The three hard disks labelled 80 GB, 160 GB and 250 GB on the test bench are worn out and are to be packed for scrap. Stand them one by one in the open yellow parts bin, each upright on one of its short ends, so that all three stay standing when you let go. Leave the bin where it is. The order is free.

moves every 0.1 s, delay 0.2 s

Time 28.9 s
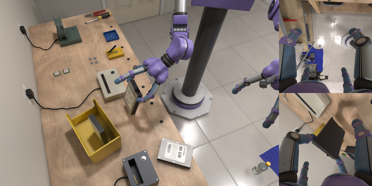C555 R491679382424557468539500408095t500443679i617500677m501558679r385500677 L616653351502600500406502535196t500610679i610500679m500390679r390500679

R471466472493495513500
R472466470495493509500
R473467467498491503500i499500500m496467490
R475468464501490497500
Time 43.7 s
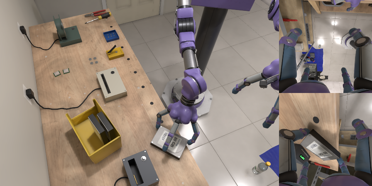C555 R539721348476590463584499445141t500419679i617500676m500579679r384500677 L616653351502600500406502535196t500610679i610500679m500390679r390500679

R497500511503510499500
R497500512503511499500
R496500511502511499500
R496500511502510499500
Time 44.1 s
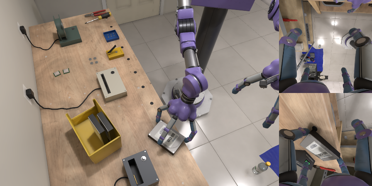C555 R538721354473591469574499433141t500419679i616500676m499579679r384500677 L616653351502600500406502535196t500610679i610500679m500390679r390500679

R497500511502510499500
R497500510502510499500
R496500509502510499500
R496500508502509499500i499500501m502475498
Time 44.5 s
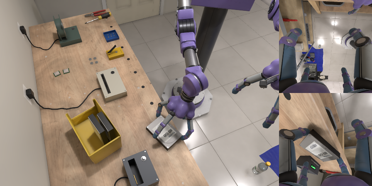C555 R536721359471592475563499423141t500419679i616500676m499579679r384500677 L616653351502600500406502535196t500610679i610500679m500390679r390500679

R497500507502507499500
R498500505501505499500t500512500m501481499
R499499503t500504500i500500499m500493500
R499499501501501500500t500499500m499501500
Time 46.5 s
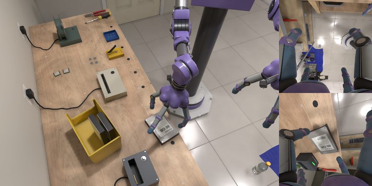C555 R530708364484596478583501444132t500421679i646500657m500573679r355500659 L616653351502600500406502535196t500610679i610500679m500390679r390500679

R492497503502482500500t500507500
R493498502502481500500t500500499
R492499502502481500500t500503499i498500502m500491499r500500499
R492500502502481500500t500503500i501500500m500499500r499500499
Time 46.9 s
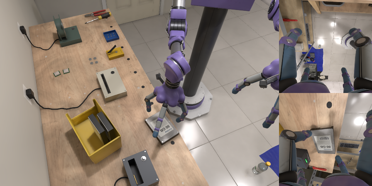C555 R527706365489597477594502466121t500428679i646500657m500569679r355500659 L616653351502600500406502535196t500610679i610500679m500390679r390500679

R493500502502482500500t500507500i498500502m500493499r500500499
R493499502502482500500t500502500i501500500m500504500r497500497
R493499502502481501500r495500496
R493500502502481501500t500499500r495500496
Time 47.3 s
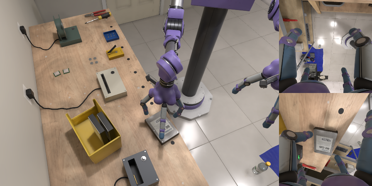C555 R524706366496598479600503497112t500433679i645500658m500564678r358500661 L616653351502600500406502535196t500610679i610500679m500390679r390500679

R493501502502481501500r495500496
R493501502501482501500
R493501503501482501500
R494500502501483501500
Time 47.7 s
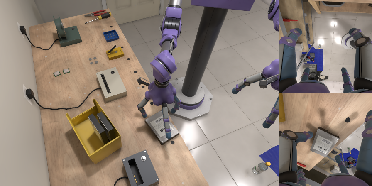C555 R522706367500598481597504523116t500432679i646500657m500568678r354500658 L616653351502600500406502535196t500610679i610500679m500390679r390500679

R494500501501485501500
R496501501501489501500
R498501501501492500500
R499500501500496500500
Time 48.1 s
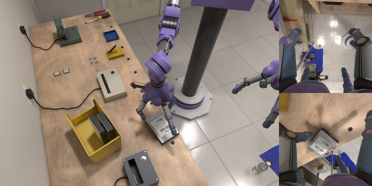C555 R519707368503599483587505549116t500432679i646500657m500568678r354500657 L616653351502600500406502535196t500610679i610500679m500390679r390500679

hold
R499500500500500500500
hold
R500500500
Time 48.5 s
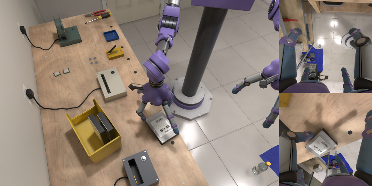C555 R518707369504599484584505553116t500432679i646500657m500568678r354500657 L616653351502600500406502535196t500610679i610500679m500390679r390500679

hold
R500501500
R500506499502500500500
R500512499504500500500
R500517499505500500500
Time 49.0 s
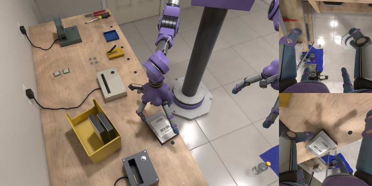C555 R518707369504599484584505553116t500432679i646500657m500568678r354500657 L616653351502600500406502535196t500610679i610500679m500390679r390500679

R499521500505500500500t500506500m500494500
R499522499504501500500t500512500m500488500
R500521499t500512500
R501517499500500500500t500512500m500488500
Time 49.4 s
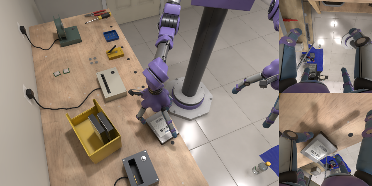C555 R518716369505600492585500553107t500437679i646500657m500563678r354500657 L616653351502600500406502535196t500610679i610500679m500390679r390500679

R500514500t500499500m500499500
Rt500505498i497500503m500490498r503500503
R500504501t500505498i494500505m501488497r505500505
R500501500t500508498i493500506m501486497r506500505
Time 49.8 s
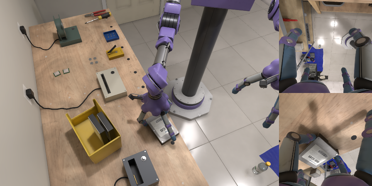C555 R518722368505600493585499553098t500442679i646500658m499560679r354500658 L616653351502600500406502535196t500610679i610500679m500390679r390500679

Rt500509499m501486498r505500504
Rt500510498i494500504m500485497r504500503
Rt500510498i495500504m500484497r506500504
Rt500511497i494500504m500482496r507500505
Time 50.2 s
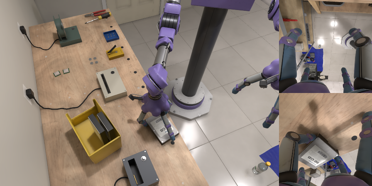C555 R518722368505600492585500553097t500443679i638500664m500559678r361500663 L616653351502600500406502535196t500610679i610500679m500390679r390500679

Rt500512497i493500504m500481496r507500505
Rt500513497i495500503m500480496r508500505
Ri494500504m501478495
Rt500514497i495500503m501477495r505500503
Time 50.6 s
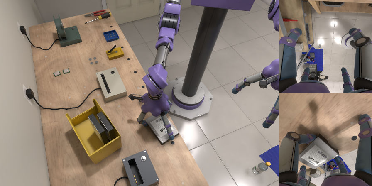C555 R518722368505600492585500553096t500443678i631500669m500559678r368500668 L616653351502600500406502535196t500610679i610500679m500390679r390500679

Rt500515496i495500503m501476494r504500503
Rt500516496i496500502m500475494r505500503
Rt500517495i496500502m500474493r506500503
Rt500518495i496500502m500473493r504500502
Rt500519495i496500502m500471492r506500503
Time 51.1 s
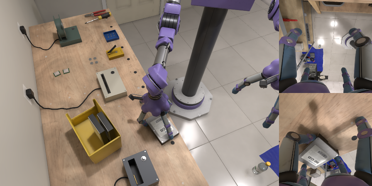C555 R518722368505600492585500553096t500444678i624500673m500559678r374500672 L616653351502600500406502535196t500610679i610500679m500390679r390500679

Ri496500502m500470492r507500504
R500495500499500500500t500520494i495500502m500469491r508500504
R501487500498500499500
R503477497496500498500t500521494i496500502m500468491r507500503
R504470494494500496500
R504466490493500495500
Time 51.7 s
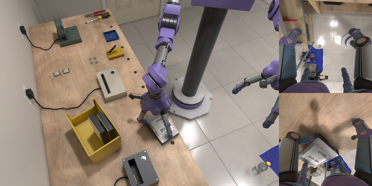C555 R518719368506599490585500553095t500444678i618500675m500558678r381500675 L616653351502600500406502535196t500610679i610500679m500390679r390500679

R504464487492500495500
R504465482491500494500
R504469479491500494500i499500501r501500501
R504472475491500494500
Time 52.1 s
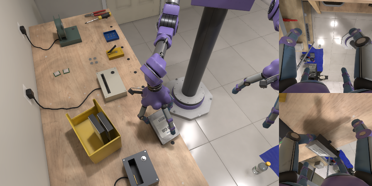C555 R521704363513597479585500553095t500444678i617500676m500558679r383500676 L616653351502600500406502535196t500610679i610500679m500390679r390500679

R504473473490499493500
R500472474489500493500m497468490
R494470476488501493500
R486466481487501492500
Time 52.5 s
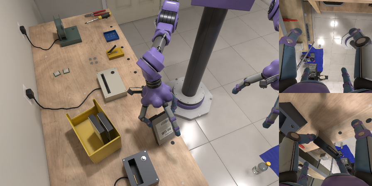C555 R523693352522592467584499554095t500444678i616500677m501558679r384500677 L616653351502600500406502535196t500610679i610500679m500390679r390500679

R479463487487501492500
R470462496487501492500
R464461503486501492500
R460462509487501492500
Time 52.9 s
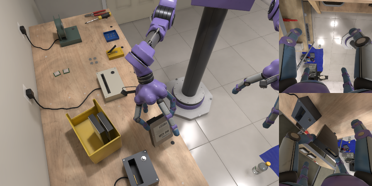C555 R516678344531582451585500553095t500444678i616500677m500558679r384500677 L616653351502600500406502535196t500610679i610500679m500390679r390500679

R459464512488502492500
R458467515489502493500
R457470517489502493500
R455472517489503493500
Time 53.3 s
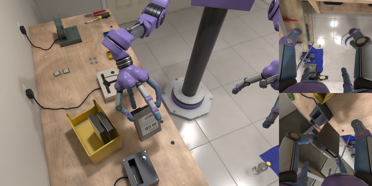C555 R499662348537568437586500551095t500444678i616500677m500558679r384500677 L616653351502600500406502535196t500610679i610500679m500390679r390500679

R453475517490504494500
R452480516491506495500
R451484516491508495500
R449490515491509496500
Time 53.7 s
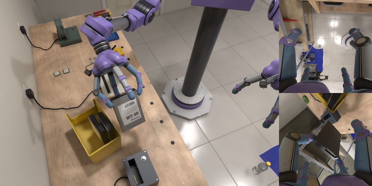C555 R480651355539554426589500546095t500444678i616500677m501558679r384500677 L616653351502600500406502535196t500610679i610500679m500390679r390500679

R448495514492510497500
R451500512493511497500
R455503511494512498500
R462506509496511499500
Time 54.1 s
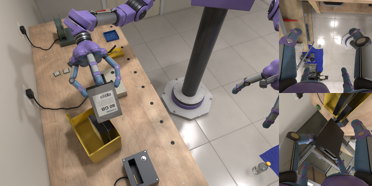C555 R458647361531543415594500534095t500444678i616500677m501558679r384500677 L616653351502600500406502535196t500610679i610500679m500390679r390500679

R470506507497509499500
R479506504498507500500
R485504503498505500500
R492502501499503500500
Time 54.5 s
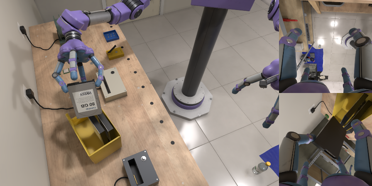C555 R442649364519538410598500520095t500444678i616500677m501558679r384500677 L616653351502600500406502535196t500610679i610500679m500390679r390500679

R496501501m496468490
hold
hold
hold
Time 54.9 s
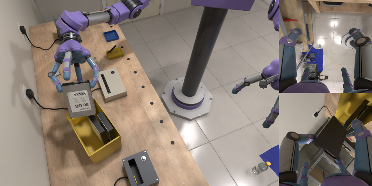C555 R439650365516538409599500517095t500444678i616500677m501558679r384500677 L616653351502600500406502535196t500610679i610500679m500390679r390500679

R501499500496500499500
R501499500492500498500
R500500501488500498500
R500500501486500498500
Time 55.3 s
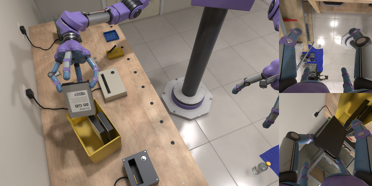C555 R439650365516536408599500517095t500444678i616500677m500558679r384500677 L616653351502600500406502535196t500610679i610500679m500390679r390500679

R500501501485500497500
R500501501486500497500
R500501501489500498500
R500500500492500498500
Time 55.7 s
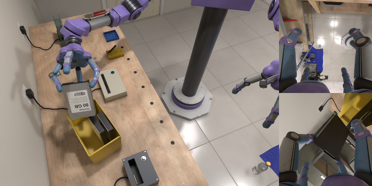C555 R439650365517516403599500517095t500444678i616500677m500558679r384500677 L616653351502600500406502535196t500610679i610500679m500390679r390500679

R500499500498500499500
R500499500503500500500
R501497499507500501500
R501498499510500502500
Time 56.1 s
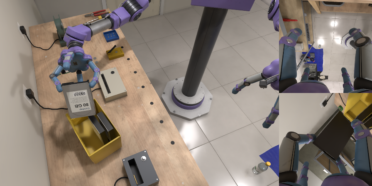C555 R439650365517509402599500517095t500444678i616500677m500558679r384500677 L616653351502600500406502535196t500610679i610500679m500390679r390500679

R501498498513500503500
R500498498515500503500
R500497498516500503500
R500497498516500503500
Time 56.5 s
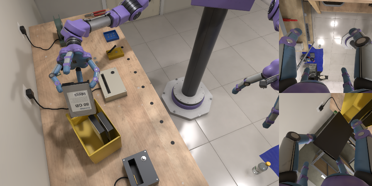C555 R439650364516522404599500517095t500444678i616500677m500558679r384500677 L616653351502600500406502535196t500610679i610500679m500390679r390500679

R500497497516500503500
R501498497516500503500
R501497498514500503500
R501497499511500503500
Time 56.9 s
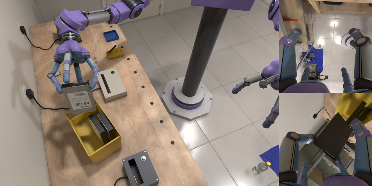C555 R439651363515547413599499517095t500444678i616500677m499558679r384500677 L616653351502600500406502535196t500610679i610500679m500390679r390500679

R500498499508500502500
R500499499506500501500
hold
R500499500501501501500
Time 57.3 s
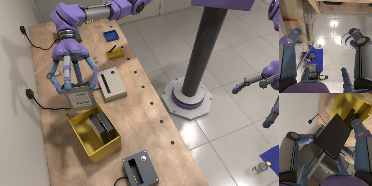C555 R439651363514559421599500517095t500444678i616500677m499558679r384500677 L616653351502600500406502535196t500610679i610500679m500390679r390500679

R500499500
R501498500501500500500
hold
hold
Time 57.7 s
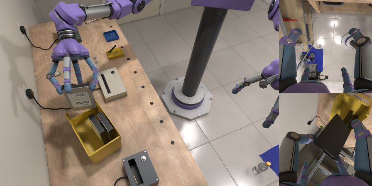C555 R439651363513562422599500516095t500444678i616500677m499558679r384500677 L616653351502600500406502535196t500610679i610500679m500390679r390500679

R499506501501500501500
R498513501502500501500
R499520500502500500500
R500523500
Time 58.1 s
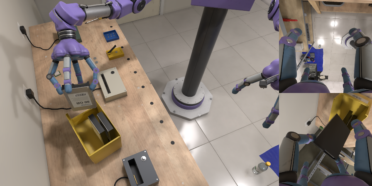C555 R439653363513563424599500517095t500444678i616500677m499558679r384500677 L616653351502600500406502535196t500610679i610500679m500390679r390500679

R500527500
R500529501
R500530500
R500531500
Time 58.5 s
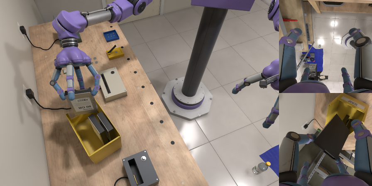C555 R439664363513564425599500517095t500444678i616500677m499558679r384500677 L616653351502600500406502535196t500610679i610500679m500390679r390500679

R500532500
R500532501
R500528501
R500524501m499468489
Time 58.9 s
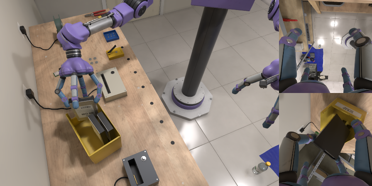C555 R439678363513564424599500517095t500444678i616500677m499558679r384500677 L616653351502600500406502535196t500610679i610500679m500390679r390500679

R500518500
R500515500
R500511500
R500509501
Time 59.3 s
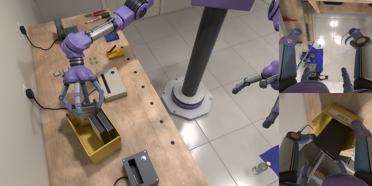C555 R439688363513564424599500517095t500444678i616500677m499558679r384500677 L616653351502600500406502535196t500610679i610500679m500390679r390500679

R500507500
R500506500
hold
hold
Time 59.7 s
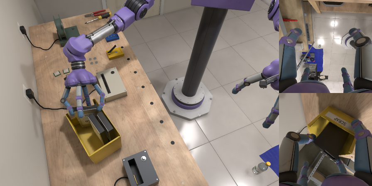C555 R439692363513564424599500517095t500444678i616500677m499558678r384500677 L616653351502600500406502535196t500610679i610500679m500390679r390500679

hold
Rt500511498m500483496
Rt500499500m501500500
Rt500498500m500502500
Rt500496500m500504500
Rt500490500i509500496m500508500r491500496
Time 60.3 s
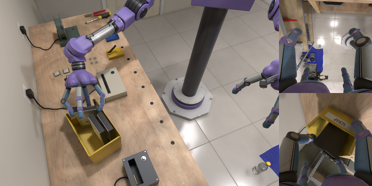C555 R439692363513564424599500517098t500442679i616500677m500560679r384500677 L616653351502600500406502535196t500610679i610500679m500390679r390500679

Ri517500491m500508500r483500491
R500500500i523500486m501506500r481500489
Ri519500487m501502500r484500490
R500495500i513500489r487500490
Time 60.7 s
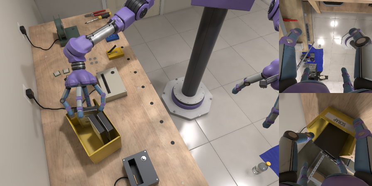C555 R439692363513564424599500517115t500433679i627500672m499568679r373500672 L616653351502600500406502535196t500610679i610500679m500390679r390500679

R500488500m500499500r489500491
R500478500i505500496
R500467500i503500497r495500496
R501458501501500500500i503500497
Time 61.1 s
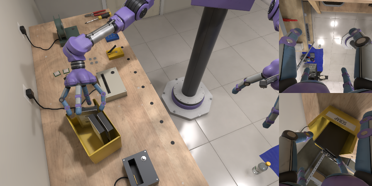C555 R439689363513564424599500517117t500432679i640500663m500568679r358500661 L616653351502600500406502535196t500610679i610500679m500390679r390500679

R502451502i505500496
R505451506504500501500i508500493
R510456515508499502500
R515466522512499502500i505500496
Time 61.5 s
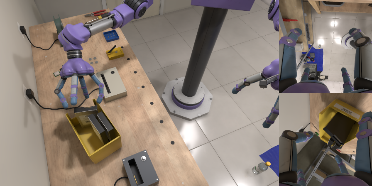C555 R439670364512565425599500516116t500432679i640500663m500568679r354500658 L616653351502600500406502535196t500610679i610500679m500390679r390500679

R518477526514499502500i501500499
R519486527516499502500
R519491528516499502500
R518493526515499502500
